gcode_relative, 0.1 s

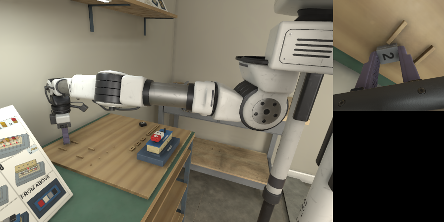R 930 -7 33, 0 0 -100, -79 61 0, 31. Base. Camera 276 495 450, 35 -87 -36, -92 -39 5

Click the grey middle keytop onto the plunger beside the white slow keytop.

G91 G1 X-1.1 Y-0.2 Z10.0 A0.0 B0.0 C-0.5 S0.0
